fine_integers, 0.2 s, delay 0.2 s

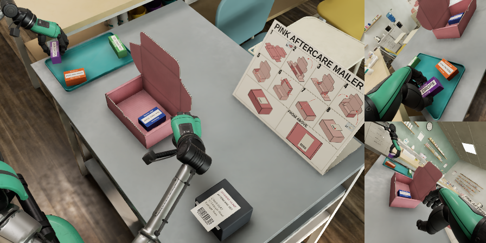R 556 -217 990, 18 34 -92, 45 81 38, 45, tips 15 17 124, 21 77 125, 4 76 125, -12 77 121, -27 79 109. L 467 420 901, 1 0 -100, -89 46 -1, 27, tips 16 -23 124, 21 -66 126, 4 -65 126, -13 -64 121, -28 -63 109. Base. Camera 159 -770 1895, 38 50 -78, 80 -60 0
55611,-21719,99013,7464,28962,5782,4458,1485,1710,12450,2104,7687,12530,425,7649,12529,-1246,7719,12132,-2722,7926,10948,46728,42022,90137,-16202,26794,-67,2690,1600,-2333,12429,2103,-6559,12564,380,-6487,12574,-1263,-6427,12149,-2766,-6294,10937,0,0,0

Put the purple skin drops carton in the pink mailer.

55613,-21763,98994,7465,28960,5788,4484,1498,1685,12453,2100,7735,12550,427,7664,12533,-1249,7706,12129,-2726,7968,10963,50509,34700,94839,-12163,28933,-110,1243,1500,-4133,11929,2014,-5519,12260,380,-6087,12374,-1246,-6342,12102,-2738,-6156,10854,-1,-2,-2
